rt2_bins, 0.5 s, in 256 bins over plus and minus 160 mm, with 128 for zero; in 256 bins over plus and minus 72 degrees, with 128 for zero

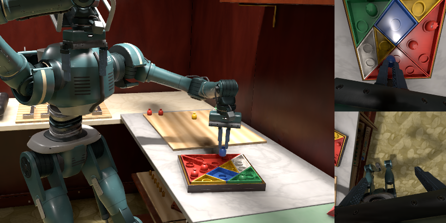R 355 -217 399, 0 0 -100, 0 -100 0, 110. L 511 264 106, 0 0 -100, -85 -53 0, 11. Base. Camera 1242 -884 600, -63 73 -27, 75 66 3

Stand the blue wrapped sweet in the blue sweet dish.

0 128 128 128 128 128 128 0 163 77 114 128 128 128 254 128 128 128
